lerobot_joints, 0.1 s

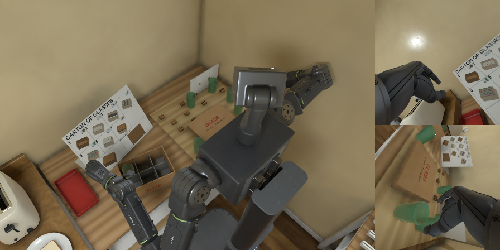R joints -51 87 7 93 159 -19 -132, 402 -483 1001, 39 -22 -89, 49 87 0, 43, tips 13 1 105, 13 77 106, 5 36 62, -8 34 55, -18 33 50. L joints -22 31 16 129 -3 -33 37, 473 376 1158, 69 14 -70, -69 -15 -71, 9, tips 13 -24 104, 13 -55 105, 6 -37 62, -9 -34 56, -18 -33 50. Torso joints 933. Base. Camera -174 449 2173, 44 -40 -81, -67 -74 0
{"right_j1.pos": -50.5, "right_j2.pos": 87.5, "right_j3.pos": 7.5, "right_j4.pos": 92.8, "right_j5.pos": 158.8, "right_j6.pos": -18.9, "right_j7.pos": -132.1, "right_grip.pos": 54, "right_thumb_x.pos": 12.9, "right_thumb_y.pos": 0.9, "right_thumb_z.pos": 104.6, "right_index_x.pos": 12.8, "right_index_y.pos": 77.1, "right_index_z.pos": 105.5, "right_middle_x.pos": 5.4, "right_middle_y.pos": 36.5, "right_middle_z.pos": 62.3, "right_ring_x.pos": -8.1, "right_ring_y.pos": 34.1, "right_ring_z.pos": 55.3, "right_little_x.pos": -18.0, "right_little_y.pos": 32.5, "right_little_z.pos": 50.2, "left_j1.pos": -22.4, "left_j2.pos": 30.8, "left_j3.pos": 16.1, "left_j4.pos": 129.2, "left_j5.pos": -2.5, "left_j6.pos": -33.1, "left_j7.pos": 37.0, "left_grip.pos": 11, "left_thumb_x.pos": 12.8, "left_thumb_y.pos": -24.3, "left_thumb_z.pos": 104.2, "left_index_x.pos": 13.0, "left_index_y.pos": -54.7, "left_index_z.pos": 105.0, "left_middle_x.pos": 5.5, "left_middle_y.pos": -36.7, "left_middle_z.pos": 62.4, "left_ring_x.pos": -8.7, "left_ring_y.pos": -33.6, "left_ring_z.pos": 55.6, "left_little_x.pos": -17.8, "left_little_y.pos": -33.1, "left_little_z.pos": 49.8, "t1.pos": 933.1, "forward.pos": 0.0, "left.pos": 0.0, "turn_left.pos": 0.0}

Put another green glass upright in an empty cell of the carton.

{"right_j1.pos": -50.1, "right_j2.pos": 87.6, "right_j3.pos": 7.0, "right_j4.pos": 92.8, "right_j5.pos": 159.1, "right_j6.pos": -18.8, "right_j7.pos": -132.3, "right_grip.pos": 54, "right_thumb_x.pos": 12.9, "right_thumb_y.pos": 0.7, "right_thumb_z.pos": 104.6, "right_index_x.pos": 12.8, "right_index_y.pos": 77.3, "right_index_z.pos": 105.5, "right_middle_x.pos": 5.4, "right_middle_y.pos": 36.5, "right_middle_z.pos": 62.4, "right_ring_x.pos": -8.1, "right_ring_y.pos": 34.1, "right_ring_z.pos": 55.3, "right_little_x.pos": -17.5, "right_little_y.pos": 32.4, "right_little_z.pos": 49.7, "left_j1.pos": -22.4, "left_j2.pos": 30.8, "left_j3.pos": 16.1, "left_j4.pos": 129.2, "left_j5.pos": -2.5, "left_j6.pos": -33.2, "left_j7.pos": 37.0, "left_grip.pos": 11, "left_thumb_x.pos": 12.8, "left_thumb_y.pos": -24.5, "left_thumb_z.pos": 104.2, "left_index_x.pos": 12.7, "left_index_y.pos": -54.8, "left_index_z.pos": 105.0, "left_middle_x.pos": 5.5, "left_middle_y.pos": -36.8, "left_middle_z.pos": 62.6, "left_ring_x.pos": -8.7, "left_ring_y.pos": -33.5, "left_ring_z.pos": 55.6, "left_little_x.pos": -18.3, "left_little_y.pos": -33.1, "left_little_z.pos": 49.0, "t1.pos": 933.1, "forward.pos": 0.0, "left.pos": 0.0, "turn_left.pos": 0.0}
